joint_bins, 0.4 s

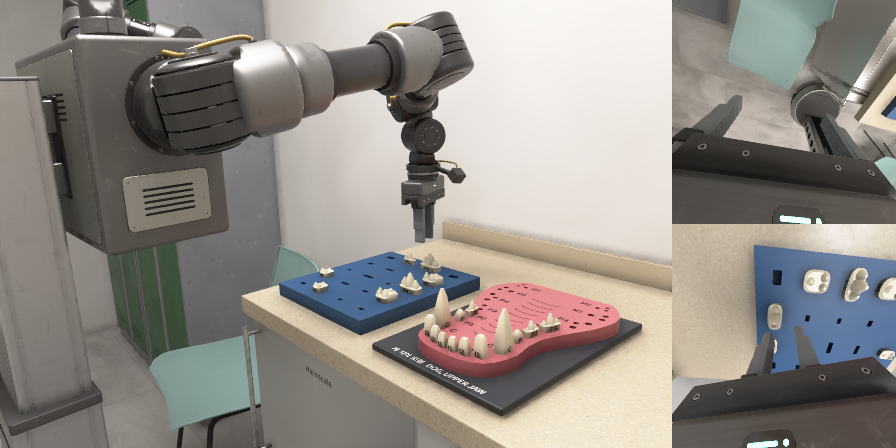R joints 101 10 -115 74 -70 16 49, 607 -137 110, 0 0 -100, -97 -25 0, 29. L joints -23 130 19 118 -63 27 140, 414 458 267, 0 0 -100, 0 -100 0, 110. Torso joints 811. Base. Camera -233 -853 400, 62 75 -23, 76 -65 -5

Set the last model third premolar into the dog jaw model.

114 95 131 77 121 134 161 67 128 128 128 128 128 128 128 255 128 128 128 128
